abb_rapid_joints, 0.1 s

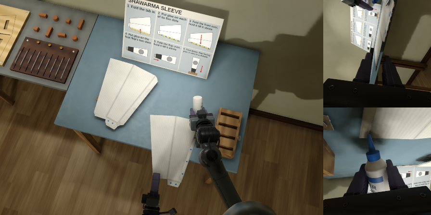R joints 17 -7 -21 76 20 -48 -3, 658 -70 839, 72 5 -70, -7 100 0, 39. L joints -13 20 -54 83 52 19 114, 394 113 781, 99 -16 0, 0 0 -100, 26. Torso joints 457. Base. Camera 213 92 2091, 35 -1 -94, -3 -100 0
T_ROB_R: MoveAbsJ [17.1,-7.4,-20.9,75.8,19.7,-48.1,-2.6], vmax, fine, tool0;
T_ROB_R: g_MoveTo 39.1;
T_ROB_L: MoveAbsJ [-12.7,19.8,-54.4,82.8,51.6,19.4,114.0], vmax, fine, tool0;
T_ROB_L: g_MoveTo 25.6;
Set_torso [457.2];
Set_base [0.0,0.0,0.0];

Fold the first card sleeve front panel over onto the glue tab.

T_ROB_R: MoveAbsJ [13.1,-6.8,-25.3,81.0,25.3,-49.3,-4.0], vmax, fine, tool0;
T_ROB_R: g_MoveTo 1.0;
T_ROB_L: MoveAbsJ [-12.6,19.9,-54.4,82.9,51.5,19.4,114.0], vmax, fine, tool0;
Set_base [0.1,-0.1,0.0];
